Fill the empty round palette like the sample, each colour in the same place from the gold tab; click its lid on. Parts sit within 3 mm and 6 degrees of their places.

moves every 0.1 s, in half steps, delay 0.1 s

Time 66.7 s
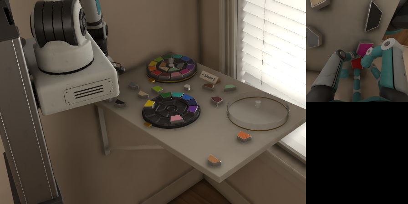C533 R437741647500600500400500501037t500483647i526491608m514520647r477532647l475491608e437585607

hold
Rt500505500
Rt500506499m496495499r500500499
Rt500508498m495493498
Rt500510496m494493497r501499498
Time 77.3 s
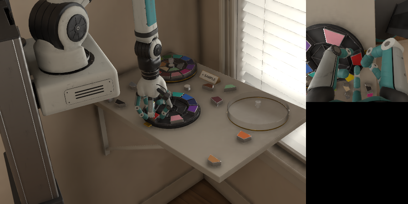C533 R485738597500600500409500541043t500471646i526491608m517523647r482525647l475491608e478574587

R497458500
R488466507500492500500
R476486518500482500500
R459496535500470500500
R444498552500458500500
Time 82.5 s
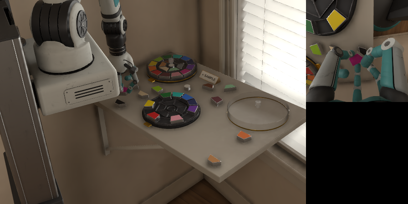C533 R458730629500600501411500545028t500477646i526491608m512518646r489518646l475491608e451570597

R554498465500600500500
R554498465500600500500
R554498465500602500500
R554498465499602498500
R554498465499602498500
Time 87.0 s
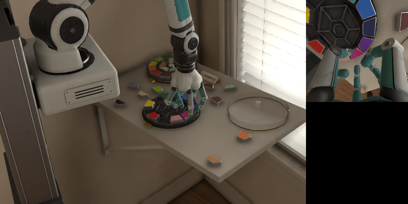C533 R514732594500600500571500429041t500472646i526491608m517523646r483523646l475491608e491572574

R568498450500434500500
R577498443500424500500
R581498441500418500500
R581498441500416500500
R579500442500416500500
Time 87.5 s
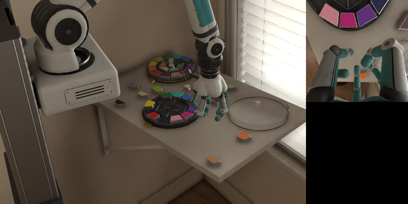C533 R532731581499600500598501479041t500472646i526491608m517523646r483523646l475491608e500574563

R577500443499416498500
R576502444499416498500
R568508450500426500500
R550514463500444500500
R531516477500464500500
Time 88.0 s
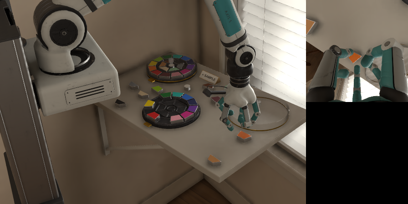C533 R554733566499600500583501556041t500472646i526491608m517523646r483523646l475491608e509579551

R514510489500484497500
R502502496500496497500
hold
hold
hold
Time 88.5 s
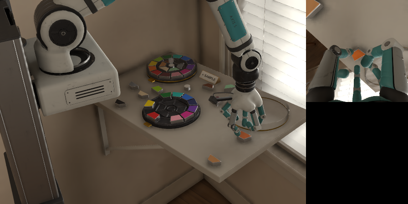C533 R557735564500600500575500566041t500472646i526491608m517523646r483523646l475491608e511582549

R499512498
R499526498
R499530498
R499524498
R499514498
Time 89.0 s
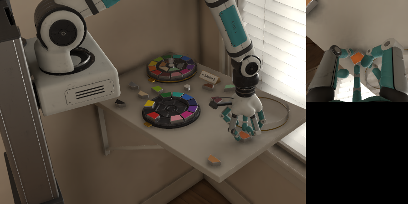C533 R557740564500600500576500565041t500472646i526491608m517523646r483523646l475491608e513586550

hold
Rm500501501
hold
Rt500506500m497497501r503495500
Rm496496501
Rm496495500
Rm497496499r502497500
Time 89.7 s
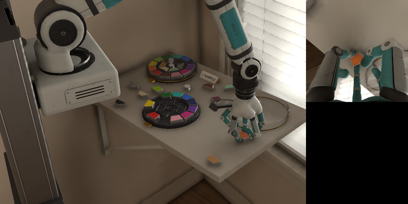C533 R557742564500600500576500565034t500476646i526491608m515521648r485521647l475491608e513587550

Rt500503500m497495498r503496500
Rt500504500m497494497r504495499
Rt500506499m497493496r504494499
Rt500507498r504493498
Rt500508496r503494497
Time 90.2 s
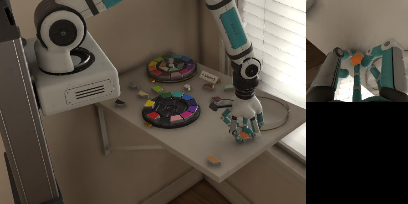C533 R557741564500600500576500565030t500476648i526491608m513518647r487518648l475491608e513587550

Rt500509495m499494497r501495497
hold
hold
hold
R499476498
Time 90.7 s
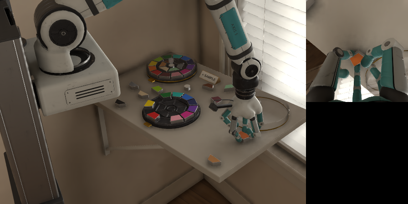C533 R557742564500600500576500565029t500477647i526491608m513518646r488519647l475491608e513587550

R497456500500498500500
R486448505500488500500
R469456513500476500500
R447466526500456500500
R428480538500438500500
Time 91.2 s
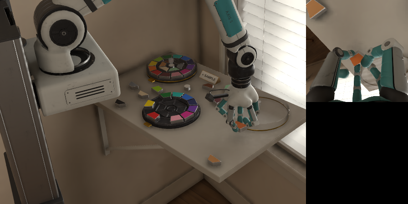C533 R552731566500600500566500575029t500477647i526491608m513518646r488519647l475491608e509579551

R412490545500422500500
R402496550500412500500
R399498552500408500500
R399498552501406502500
R399498552501404502500
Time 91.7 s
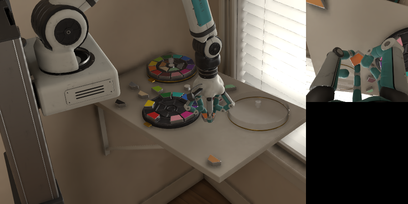C533 R528730580501600500494500600029t500477647i526491608m513518646r488519647l475491608e499571562

R399500552500402500500
R399498552500402500500
R398498550501402502500
R400498549500400503500
R402500550500400500500
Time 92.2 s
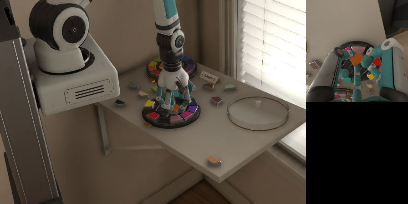C533 R500730595500600500417501555029t500477647i526491608m513518646r488519647l475491608e486568576

R410502546501408502500
R421506538501420502500
R443512527501442502500
R463518517501462502500
R482512506500482500500
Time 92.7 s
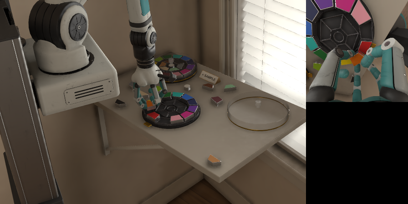C533 R481732606500600500401500489029t500477647i526491608m513518646r488519647l475491608e471569588

R494502499500494500500
hold
hold
R500508500
R500518500
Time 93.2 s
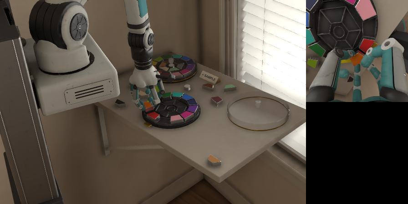C533 R479733607500600500402500481029t500477647i526491608m513518646r488519647l475491608e470570590

R499520498
R499516498
hold
hold
hold
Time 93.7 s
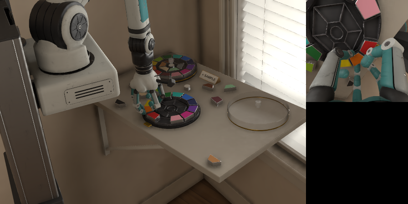C533 R479738607500600500402500481029t500477647i526491608m513518646r488519647l475491608e471575592

hold
Rt500490500m504505499r496506500
Rt500491498r496505499
Rt500492497
Rt500497500m503504501r498503500
Rt500501501m501501501r499500501
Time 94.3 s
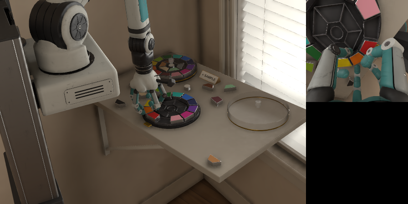C533 R479738607500600500402500481040t500469646i526491608m516522645r485522646l475491608e471574592

Rt500503502m500500501
Rr500499500
hold
Rt500501500
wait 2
R499478498
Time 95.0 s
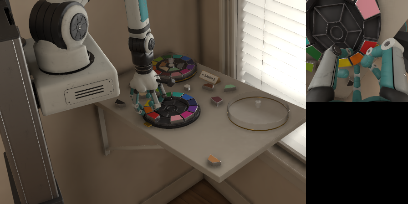C533 R479738607500600500402500481041t500471647i526491608m517523646r484523647l475491608e471574592

R500460500
R502466513502496499500
R505484531500490500500
R511496559500480500500
R515498581500472500500
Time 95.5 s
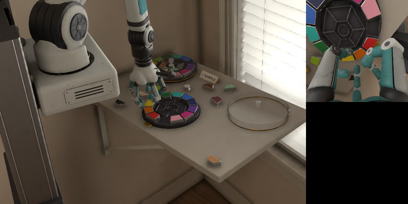C533 R480732610500600500403500478041t500471647i526491608m517523646r484523647l475491608e469570590

R518498599501468502500
R519498607501468502500
R518502601500470500500
R515506588502472499500
R512512563502480499500
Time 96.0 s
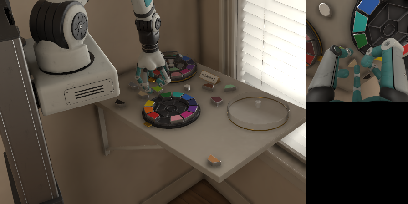C533 R485732637500600499413500451041t500471647i526491608m517523646r484523647l475491608e467577596

R507516540502488499500
R503510518
R501502504
hold
R498498497501500502500
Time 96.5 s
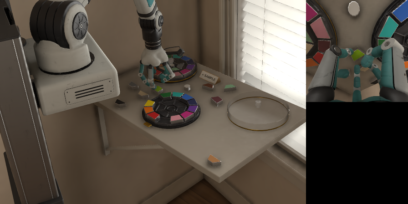C533 R487735647500600500418500442041t500471647i526491608m517523646r484523647l475491608e467584600

hold
hold
R500512497
R500526497
R499528498
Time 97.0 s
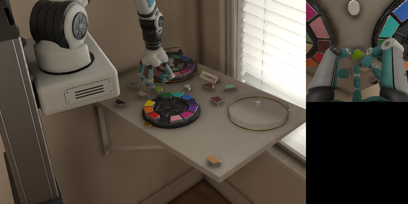C533 R487736647500600500418500442041t500471647i526491608m517523646r484523647l475491608e467585600

R498524497
R498512497
hold
hold
hold
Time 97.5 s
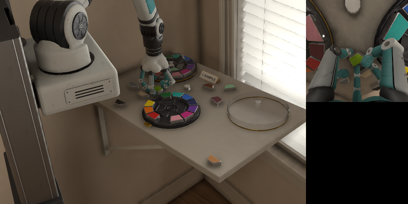C533 R487742647500600500418500442041t500471647i526491608m517523646r484523647l475491608e468589602

Rt500506500m496495500r503495500
hold
Rt500505500
Rt500503500
Rt500504499m498497500r502497499
Rt500506498m498496500r503496499
Rt500507497m497494499r504495498
Rt500507497m497494498r504494497
Rt500508496m497493497r504493497
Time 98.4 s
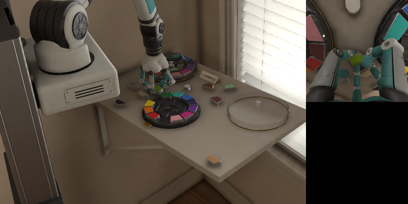C533 R487742647500600500418500442030t500477647i526491608m513519648r487519647l475491608e468589602

Rt500509496m498493496r504493496
hold
hold
R500478497
R499456496
R498448491500512500500
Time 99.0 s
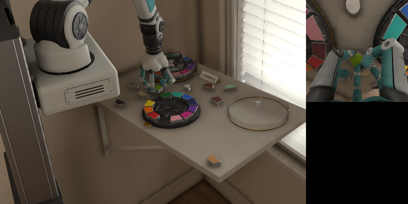C533 R487739647500600500418500442029t500477647i526491608m514518647r488518646l475491608e468588602

R498454484499528498500
R498472474499548498500
R497490465500566500500
R498498457500580500500
R500498453500588500500
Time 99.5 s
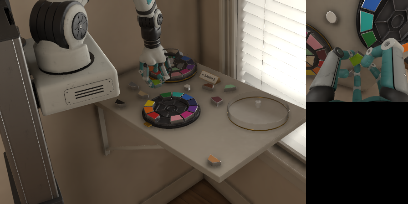C533 R486731641500600500402500480029t500477647i526491608m514518647r488518646l475491608e467579597

R498498450500594500500
R496498451500594500500
R497498455500584500500
R499500461500572500500
R499506471500554500500
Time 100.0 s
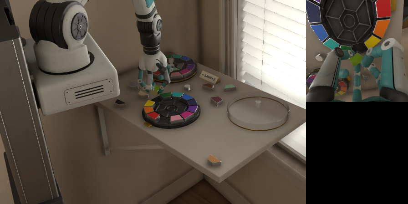C533 R486731629500600500419500559029t500477647i526491608m514518647r488518646l475491608e468575594

R499510481498536501500
R497508490498518501500
R499502496
hold
hold
R499508498502500499500
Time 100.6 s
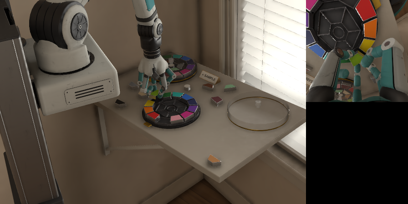C533 R486733626500600499435500576029t500477647i526491608m514518647r488518646l475491608e470575594

R499518498
R499520498
R499514498
hold
R499500496
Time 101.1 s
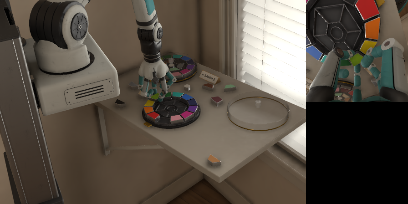C533 R486737626500600500435500576029t500477647i526491608m514518647r488518646l475491608e470578595

R500498497
hold
R499498498
hold
Rt500490500m504506500r496505499
Rt500491498m504505499
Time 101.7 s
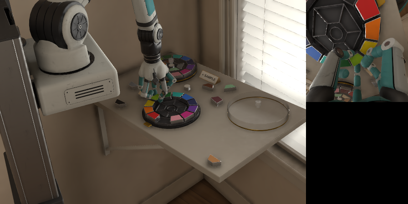C533 R486738626500600500435500576029t500477647i526491608m514518647r488519646l475491608e471579596

Rt500492497
Rt500497499m502502500r497504501
Rt500501501m500501501r498501501
Rt500503502r499500501
hold
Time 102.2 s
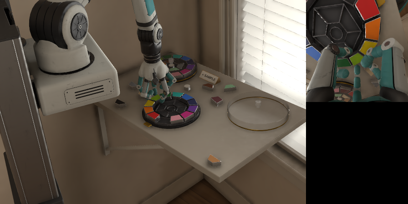C533 R486738626500600500435500576044t500468645i526491608m517523646r484524646l475491608e471579596

hold
Rt500501500
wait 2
R499478498
R502458499
R515464497500490500500
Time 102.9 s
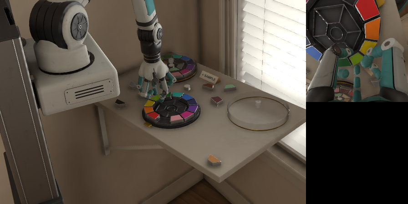C533 R486737626500600500435500576041t500471647i526491608m517523647r483524647l475491608e470577595

R534484492500478500500
R562494494500462500500
R586498492500446500500
R602498490500432500500
R609498487500426500500
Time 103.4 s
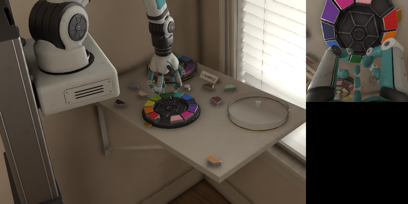C533 R499732625500600500416500555041t500471647i526491608m517523647r483523647l475491608e476575590

R613498489500422500500
R613498489502420499500
R606502489500424497500
R594506490500432497500
R571512492502448499500
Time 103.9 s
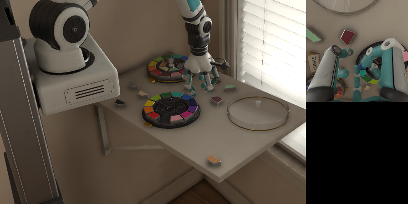C533 R526732622499600500400499494041t500471647i526491608m517523647r483523647l475491608e491583583

R548516494500464500500
R524512495499480498500
hold
hold
hold
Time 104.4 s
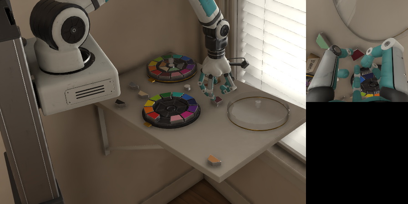C533 R541735621500600500409500459041t500471647i526491608m517523647r483523647l475491608e497589581

hold
R500512500
R500526500
R499530498
R499524496
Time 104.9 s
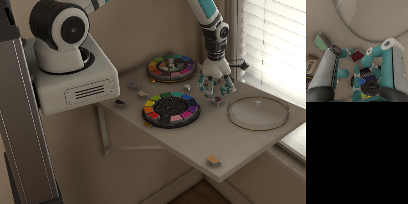C533 R541738621500600500409500459041t500471647i526491608m517523647r483523647l475491608e497592582

R499512496
hold
hold
Rt500507500m496495500r504495500
R499498498
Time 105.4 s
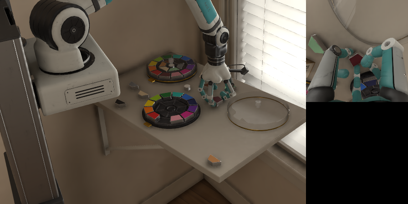C533 R541742621500600500409500459041t500471647i526491608m517523647r483523647l475491608e498594582

Rt500505500
Rt500502500
Rt500503499m498496499r502496499
Rt500505499m497495498r502494499
Rt500506498m497494497r503493498
Rt500507497m497493496r503492497
Rt500507496
Rt500508495m497493496r503492496
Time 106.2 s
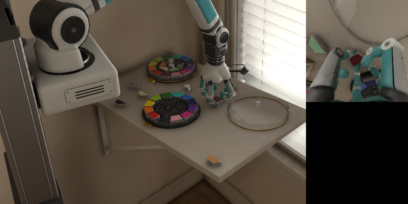C533 R541742621500600500409500459030t500477648i526491608m513518647r487518647l475491608e498594582

hold
hold
R499476498
R499454498
R495448496502512499500
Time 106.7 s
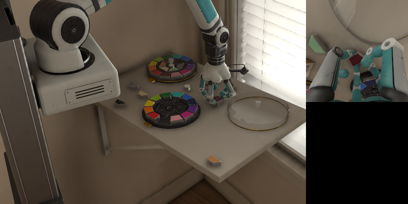C533 R541740621500600500409500459029t500476647i526491608m513517646r487517647l475491608e498593582

R488456491500530500500
R483466487500554500500
R478478484500572500500
R473490480500588500500
R469496478500598500500
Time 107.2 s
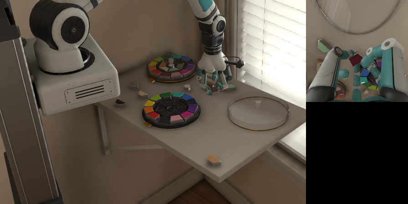C533 R538730619501600500400501495029t500476647i526491608m513517646r487517647l475491608e494583580

R469498478500602500500
R469496478500604500500
R468498477500604500500
R466498478500604500500
R467498479500604500500
